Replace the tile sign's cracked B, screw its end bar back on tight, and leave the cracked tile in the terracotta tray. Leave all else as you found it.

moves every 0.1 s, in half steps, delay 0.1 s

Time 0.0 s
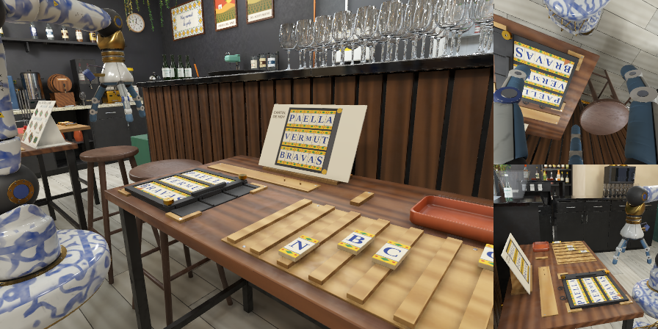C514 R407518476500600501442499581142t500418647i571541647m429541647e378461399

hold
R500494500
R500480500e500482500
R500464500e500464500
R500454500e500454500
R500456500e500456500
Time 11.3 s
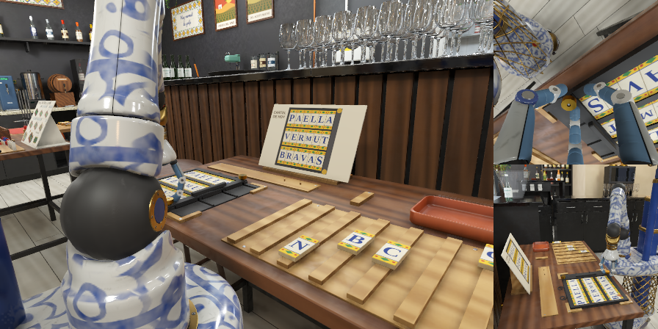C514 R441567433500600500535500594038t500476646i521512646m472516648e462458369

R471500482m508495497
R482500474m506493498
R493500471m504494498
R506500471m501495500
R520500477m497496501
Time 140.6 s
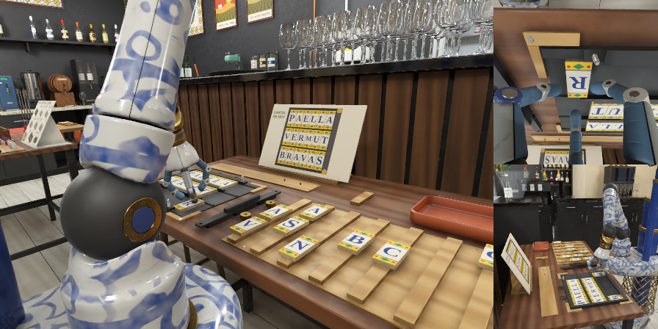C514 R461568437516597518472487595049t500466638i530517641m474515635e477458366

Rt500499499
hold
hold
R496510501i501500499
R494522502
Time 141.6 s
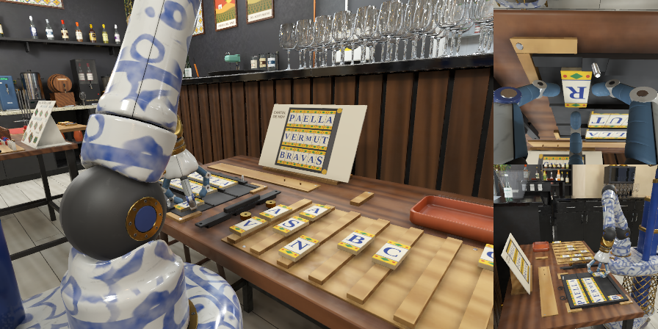C514 R460573437516597518472488595053t500466636i530517636m470517636e477460370

Rt500499500
Rt500501498i497499497m502499497
Rt500505497i495498497m504498497
R500502500i496498497m504498497
Ri496498499m503498499
R500502500t500501499i495497499m503498499
Ri496497500m505497500
Rt500497501i501500500
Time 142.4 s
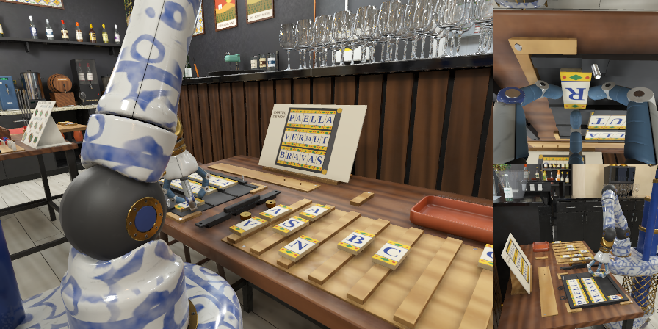C514 R460574437516597518472487595041t500470633i524514632m475514633e477460370

Rm504497500
Rm505497500
Rm505497500
Rm505498500
Rm505497500
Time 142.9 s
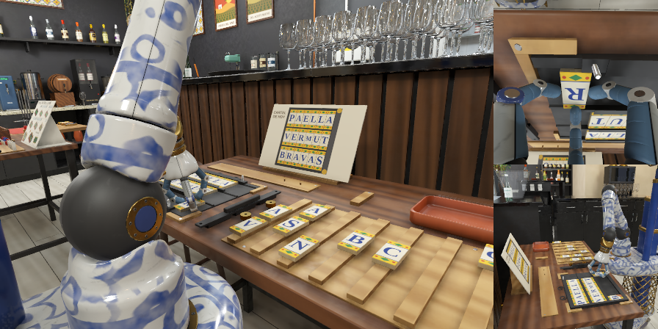C514 R460574437516597518472487595038t500467634i525515633m483510633e477460370

Rm505497500
Rm505497500
Rm505497500
Rm505497500
Rm505497500
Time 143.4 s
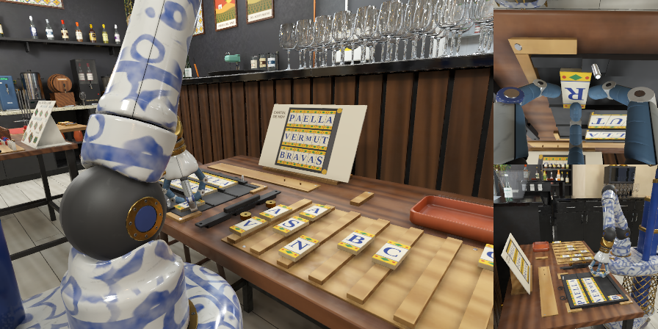C514 R460574437516597518472487595033t500467634i525515633m490506633e477460370

R500502500m505497500
Rm505497500
Rt500502499i497499499m502499499
Rt500505498i494497498m504498497
Rt500506497i492495496m506497495
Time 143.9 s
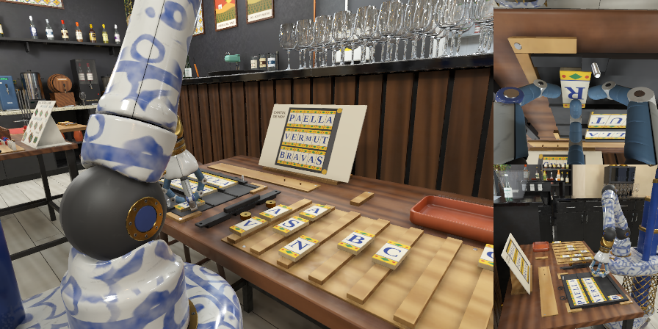C514 R460574437516597518472487595027t500468633i524514632m495503632e477460370

Rt500505497m505497496
Rt500503498i497496498m501500499
Ri496496498m499500500
Rt500504498i495495497m499500500
Rt500502499i498496499m498501501
Ri497496498m499501501
hold
R502498499t500501499i499497499m498501501
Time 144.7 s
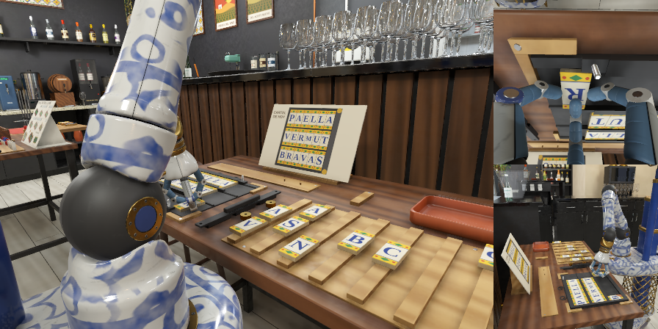C514 R460574437516597518472487595023t500470632i522514632m498501629e477460370

R508494493
R513488488
R513472488m500500501
R515460495e503486468
R545464497e512488465
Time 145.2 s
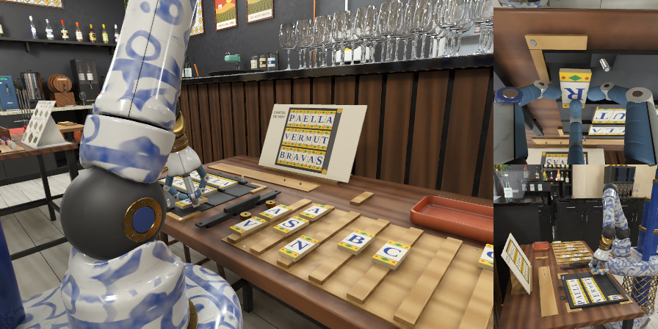C514 R462570435516597518472487595025t500469632i523513632m496502630e477458366

R578478495i497497499e521492466
R600490492i498498499
R607496494500498500500t500502500
R609500494i498497498m501500499
R611500493499498498500t500503499i497497498m501499499
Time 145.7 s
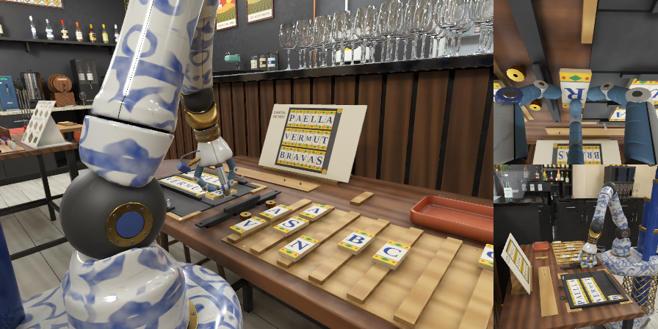C514 R485566434516597518471487595025t500469632i523514632m496502631e482457358

R611500493499498498500i496496498m502499499
R609500494500498500500t500504498i496496497m502499498
R609500494500498500500t500505498i495495497m502499498
R608500492m502499498
R603502494499498498500e550522487
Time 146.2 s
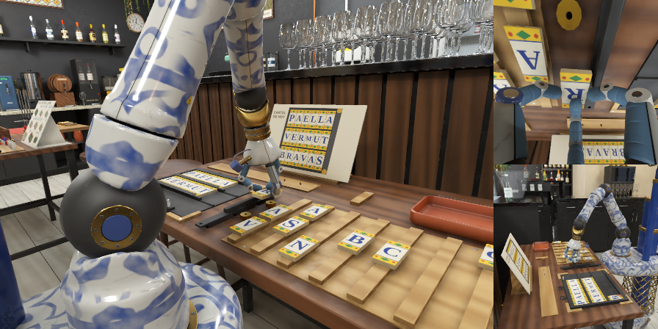C514 R514566432515597518469487594022t500469632i522514632m499501628e493459354

R592508495e551524490
R561520496
R529528497
R506526500
R502518499t500504498i497494497m499500501
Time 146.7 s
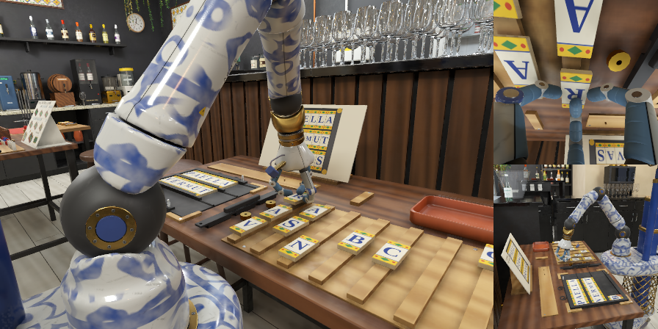C514 R530571431516597518468487594022t500470633i521514632m500500628e504465353

R498508501t500502499i499495498m497502502
Ri500496499m497502503
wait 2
Rt500501500i500498500m499500500
R500498500t500500501i499500500m500500499
R500492500t500499501i501501500
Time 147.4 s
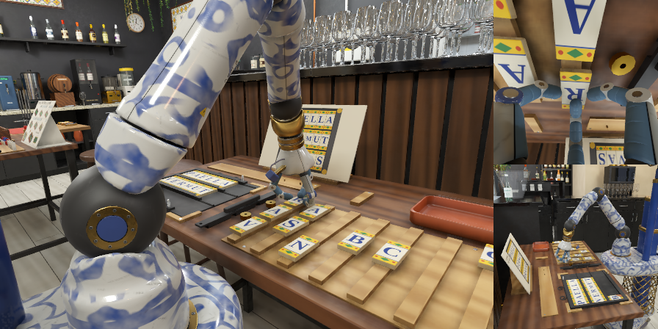C514 R530572431516597518468487594024t500469632i522514632m497502630e505465354

R500488500t500498503i502501500m499501500
R500490500i503501500m498501500
Rt500493509i507503505m487507502
Rt500490511i509504508m479512503
Rt500493507i506503505m477514506
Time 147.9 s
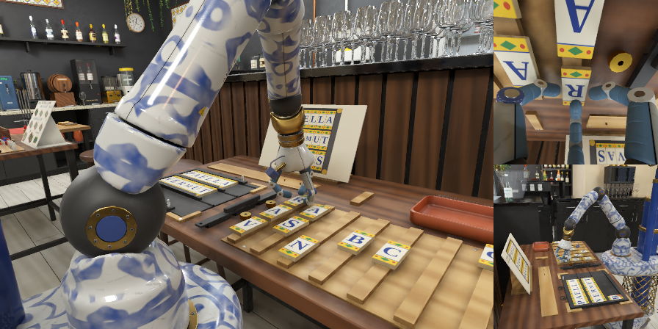C514 R530570431516597518468487594032t500465638i525516633m493504630e504465353

Rt500499501m482511507
R500498500t500504497i492495494m499501500
R497484499t500507490i496498494m500500497
R493464498t500499499i503502502m496502503
R468460491t500492506i511506512m488506512
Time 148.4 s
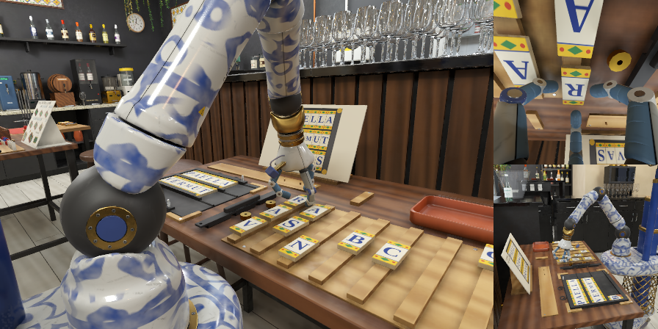C514 R530569431516597519468487594048t500464641i526515634m474515634e504464353

R436472482t500485508i514508512m485508512
R411484477t500483504i515508507m485509507
R402494474t500484501i513507502m487508502
R399500472t500490500
R398502473t500498500
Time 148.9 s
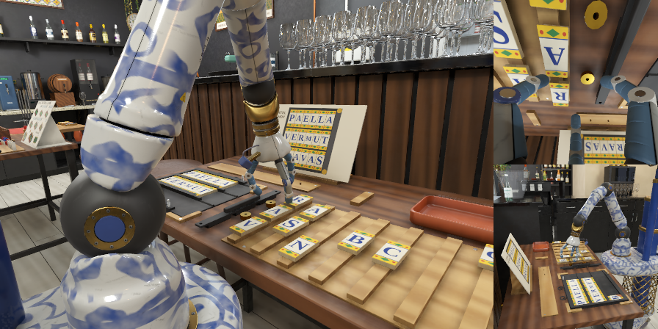C514 R513563427517597519468487594092t500444647i546526647m454527647e490456348

R398500473
R396500474t500502500
R396500482
R396500494
R400500516497510503500
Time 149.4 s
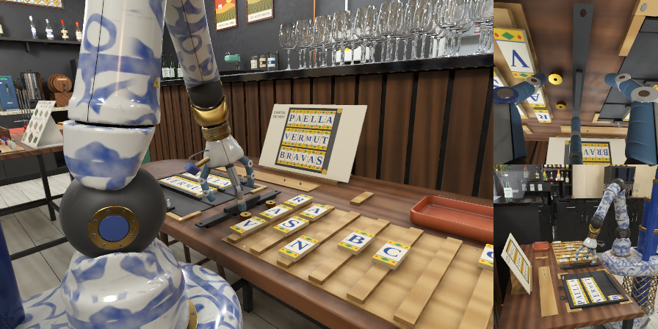C514 R486563421517597519468487594100t500442647i550529646m450529647e472451345

R406500541493522504500
R414500562492528507500
R420500573492528507500e545544605
R423498576491528505500
R424500578491530505500
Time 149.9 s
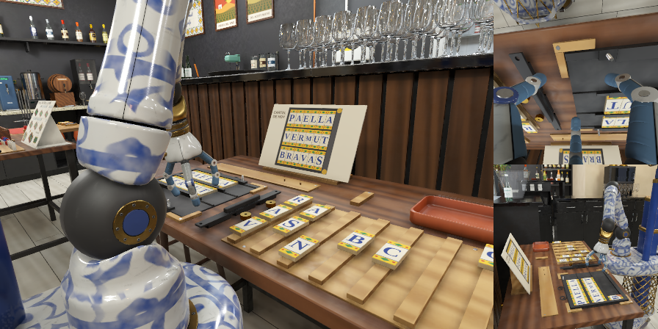C514 R462562431516598510486492599099t500442647i550529646m450529647e478457361

R425500577491528505500
R425500575491528505500
R427500575493528504500
R429498570495526504500
R442498558495522504500
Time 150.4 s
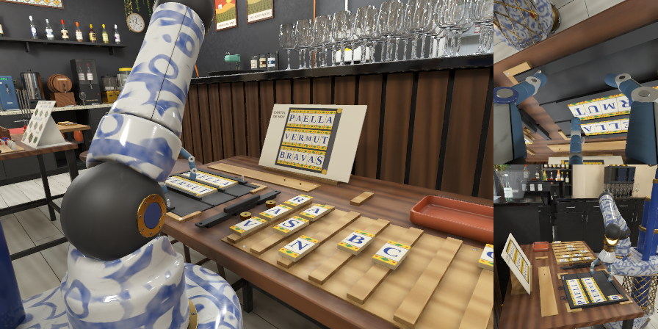C514 R441563453512599495515503599100t500442647i550529646m450529647e472475392

R459500542497516503500
R476500524501508502500
hold
R501498502
hold
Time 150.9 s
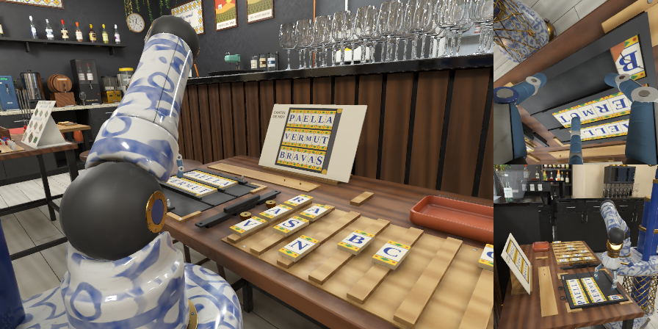C514 R433563460510599491525506597100t500442647i550529646m450529647e467481398

Rt500506500i507504500m505497500
Rt500528500i511506501m524486500
Rt500531502i517510498m519489503
Rt500529500i516510497m518489502
Rt500519499i515509496m518489500
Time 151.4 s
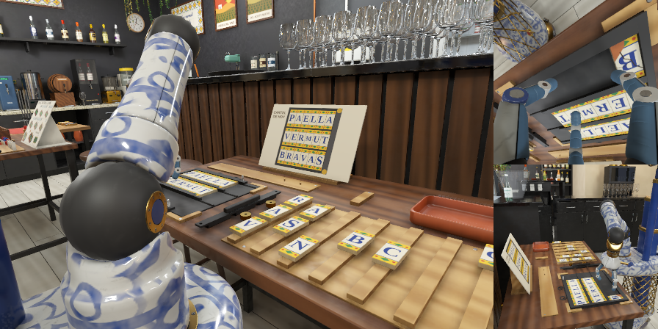C514 R433563460510599492525506597080t500465648i561535647m466520648e467481397

Ri512507496m517490498
Ri511506496
Ri508505496
hold
Ri502501499
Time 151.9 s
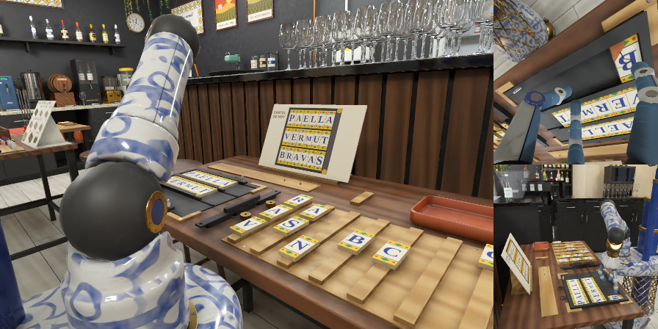C514 R433563460510599492524506597068t500484647i581547641m485508647e467481397

hold
hold
R500516500
R498532501e508516512
R498536501e508516512
R500528500
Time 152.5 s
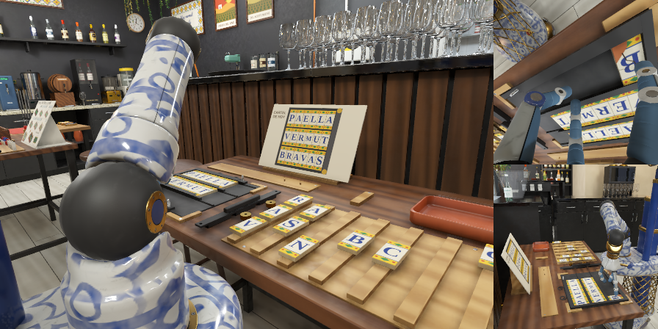C514 R433567460510599491525506597069t500484647i583548639m486508647e468483399

R503516497501500502500
R506508494
R515506487i499499501
R519502481i495497503
R524502476i491495505
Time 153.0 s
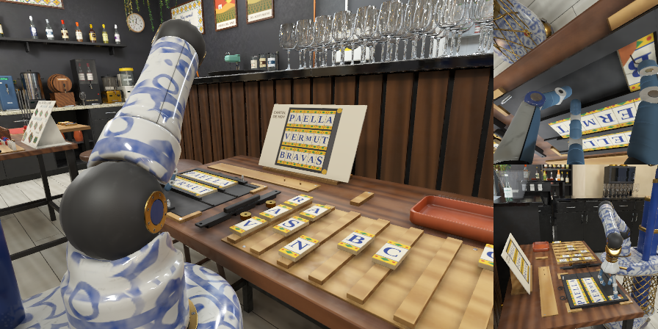C514 R434570459509599493525505597072t500484647i587550637m486508647e471481397

R522502476i488494507
R524502476i487493507
R524500476i487493508
R519494481
R511486488i492494507
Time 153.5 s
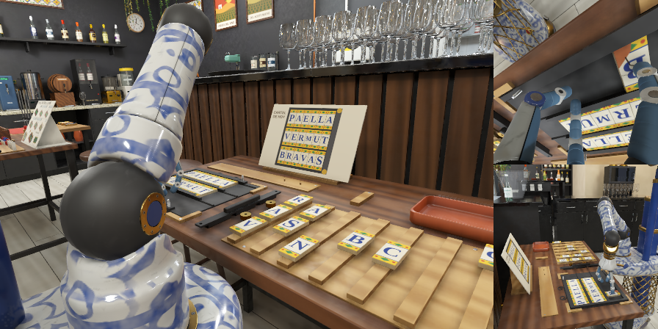C514 R440569454508599493524505597067t500484647i581547640m486508647e474477393

R497484503i498497503
R486484515i506502497
R476490524i508504495
R475496522i506504495
R484500515i503503497
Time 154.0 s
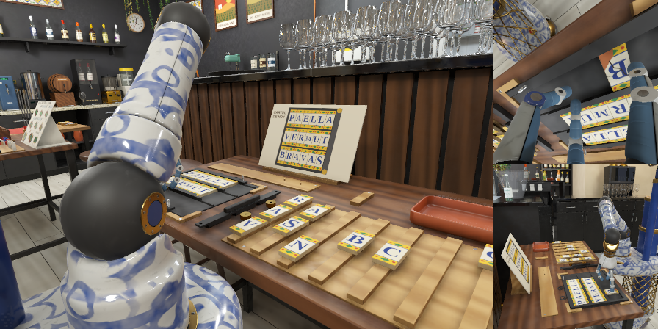C514 R438566455509599492525506597066t500484647i580545643m486508647e472478394

hold
Ri501501499
hold
hold
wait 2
R503510497
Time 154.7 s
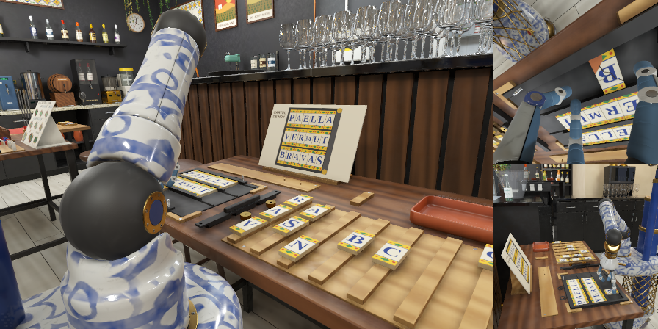C514 R436566457509599492525506597069t500484647i583548640m486508647e471479396

R506520494
R510518491
R513510488
R519504481
R526502475
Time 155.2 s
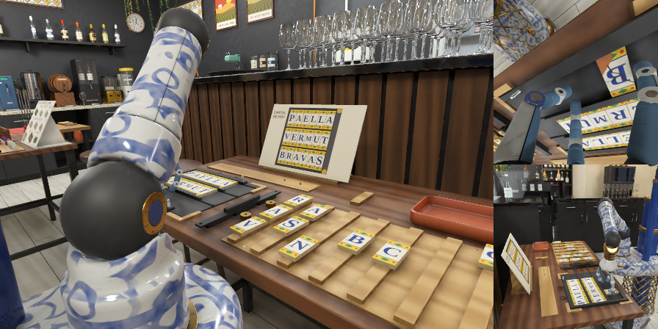C514 R438570455509599492525506597069t500484647i583548640m486508647e472479395

R534500467e526482475
R540500460497500499500
R543500457
R541500458
R541500458
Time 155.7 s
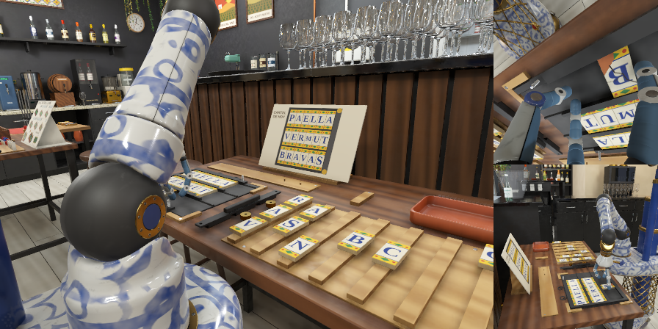C514 R448570445510599491525506597069t500484647i583548640m486508647e478473388

R541500458
R540498459
R541498458
R542500460
R542500460e516482464
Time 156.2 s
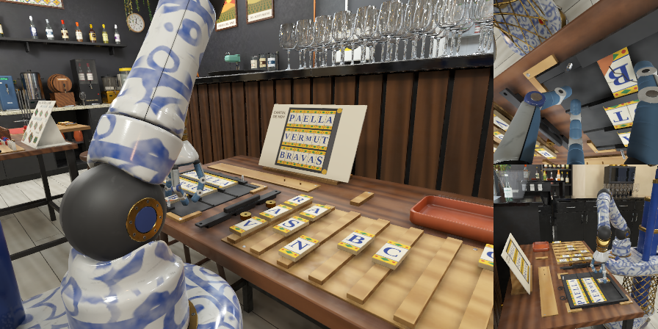C514 R459570435510599492524506597069t500484647i583548640m486508647e482466377

R541500458
R540500459
R534500467
R528498475
R517496482
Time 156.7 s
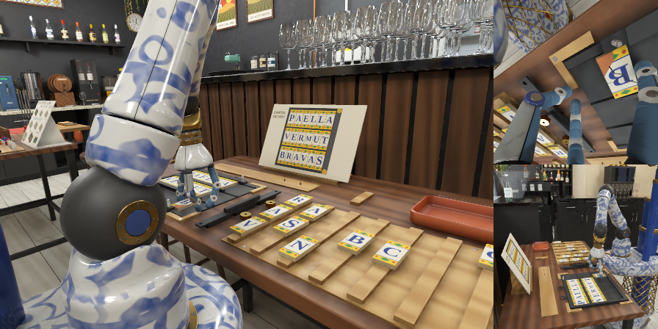C514 R469570425510599492525506597069t500484647i583548640m486508647e484461367

R511492488
R505482494
R502474499
hold
R500492500
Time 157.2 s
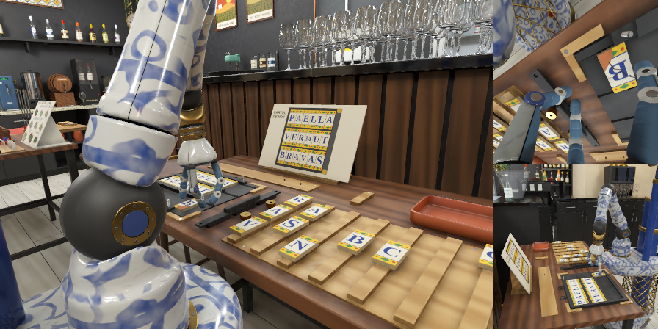C514 R471566423510599492525506597069t500484647i583548640m486508647e483458363

hold
hold
R494502506502494499500t500488500i486492507m492505496
R490504514506486498500t500477494i481489507m484510489
R485504519508478498500i481489505
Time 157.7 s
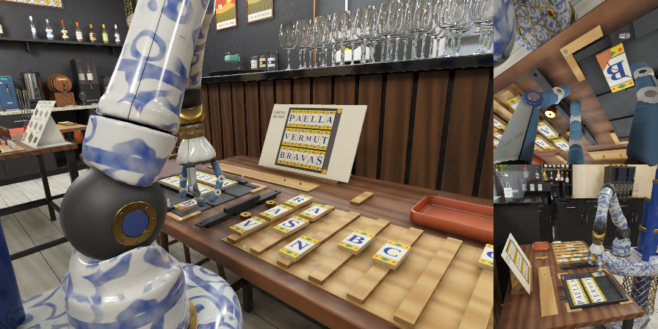C514 R470566424511599493520504598072t500473646i572541645m480511642e482459363

R484504522509474495500i487492501m487507496
R480504525511472495500t500499495i489494500m495503498
R480504525511472495500t500503495i489494500
R482504524511472496500i489494500m500500499
R482504524511472496500i489494500
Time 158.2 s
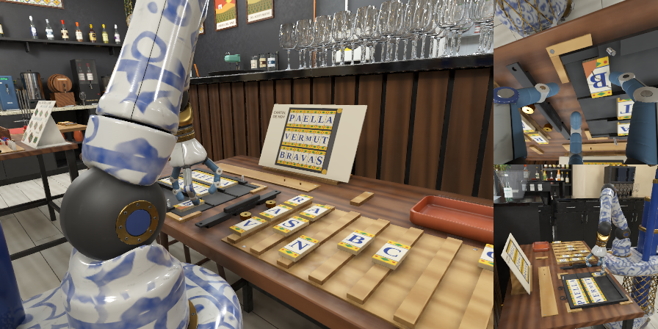C514 R466567430515599504498496600072t500465637i553531646m470518636e481459365

R482504524511472495500i489494500
R482504522511472495500i489494500e500502508
R485504519510476497500t500499502i490494496
R490502514508482498500t500495505i490494491
R492502509t500501502i494496499m504497498
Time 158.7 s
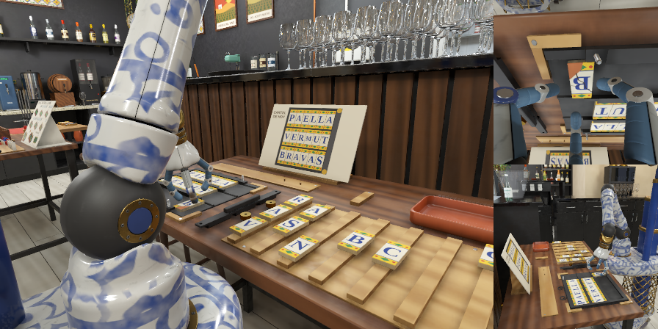C514 R461568436516597516475488596059t500465638i536521644m470518636e481459366

Rt500516494i480488498m518489491
R500500500500500500500t500502496i498498495m499500500
Rt500507496i488493490m507496497
Rt500492501i507504496m490506504
Rt500495501
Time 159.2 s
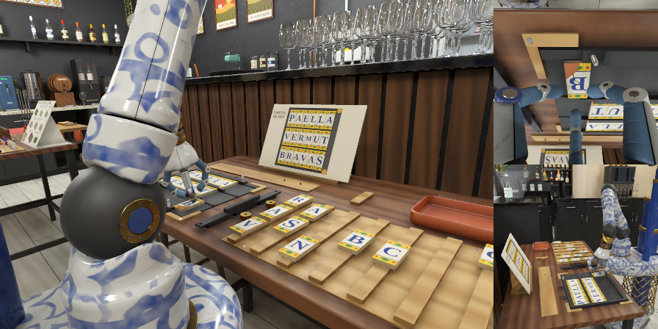C514 R461568437516597518472487595038t500471635i523513635m477513633e480459367

hold
hold
hold
R499510503500498500500
R495522504500496500500
R495526504500496500500
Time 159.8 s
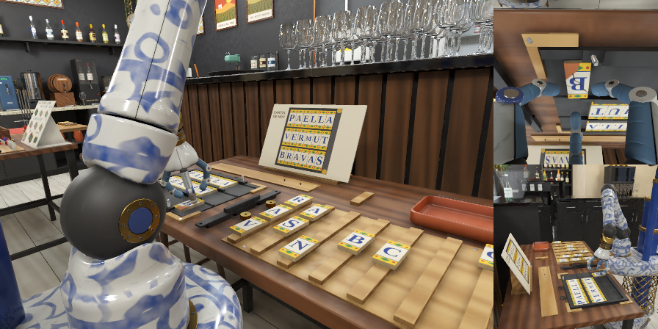C514 R461569437516597518472487595053t500465636i530517636m470517636e480460367

R498520501
R502510499
R502504499
hold
R500500500
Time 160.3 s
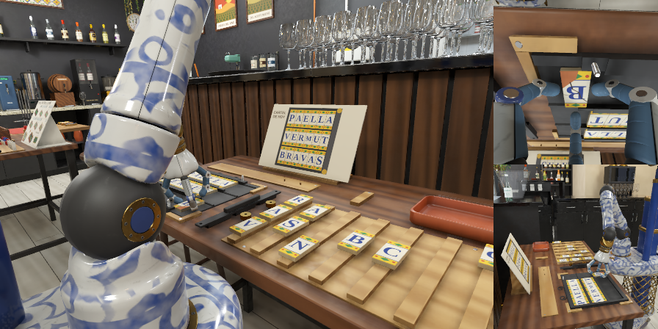C514 R460573437516597518470487595053t500465636i530517636m470517636e481461370

Rt500503498i498499497m503499497
Rt500506497i496498497m504498497
R500502500t500505497i496498497m504498497
Rt500502498i496498499m504498499
Ri496498499m504497499
Ri495497500m504497500
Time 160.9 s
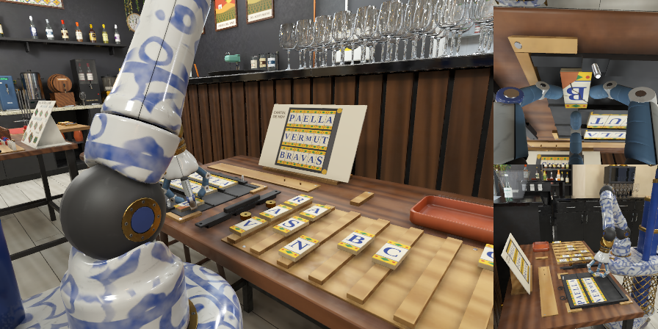C514 R460574437516597518470487595043t500471633i526515633m474515633e481461371

Rt500501500i500499500m504497500
Rt500497501i501500500m504498500
Rm504498500
Rm504498500
Rm504498500
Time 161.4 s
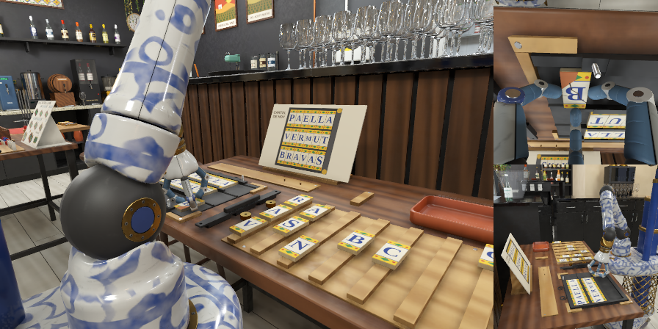C514 R460574437516597518470487595039t500468633i524514633m480511632e481461370

Rm504498500
Rm504498500
Rm504498500
Rm504497500
Rm504497500
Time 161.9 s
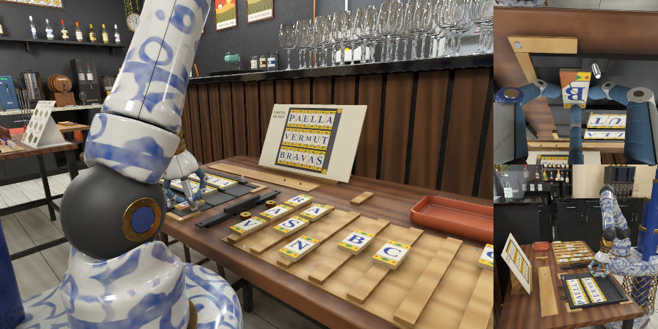C514 R460574437516597518470487595035t500467634i525514633m486508633e481461371

Rm504497500
Rm505498500
Rm505498500
Rm505498500
Rm504497500
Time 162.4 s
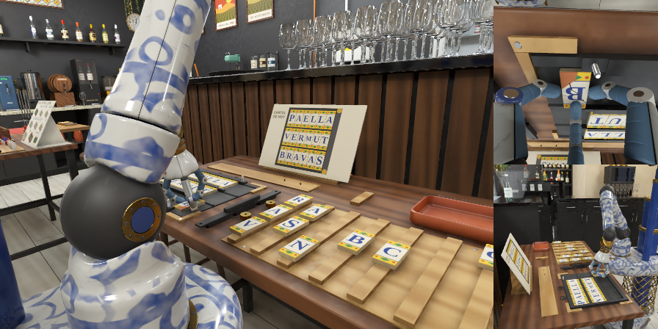C514 R460574437516597518470487595031t500467634i525514633m492505633e481461370

R500500500t500503499i496498498m502499498
Rt500505498i493496497m504498496
Rt500506497i492495496m505497495
hold
hold
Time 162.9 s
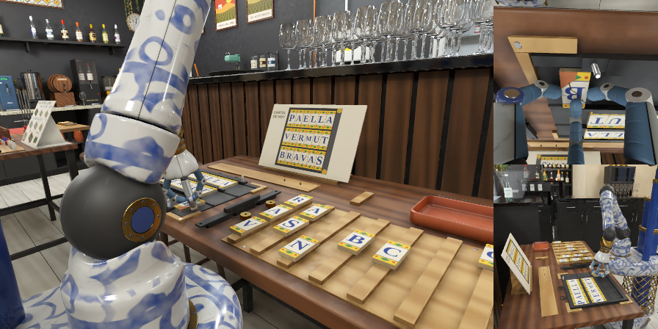C514 R460574437516597518470487595023t500469633i522514632m498502629e481461371

hold
Ri494494497
R500502500
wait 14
Ri495493496
hold
hold
hold
hold
hold
hold
R508496493
R515490487
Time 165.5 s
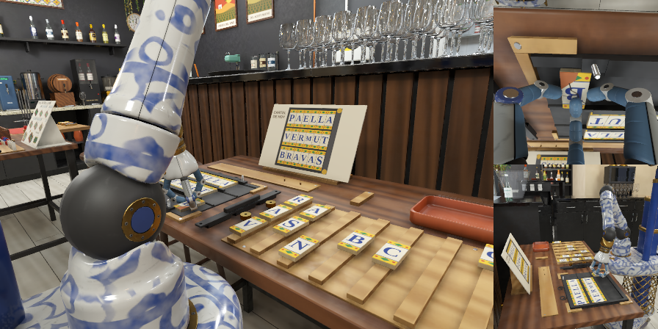C514 R460574437516597518470487595021t500470632i522514632m500500627e481461371

R512474490
R511460495
R529458491
R558464484
R586478480
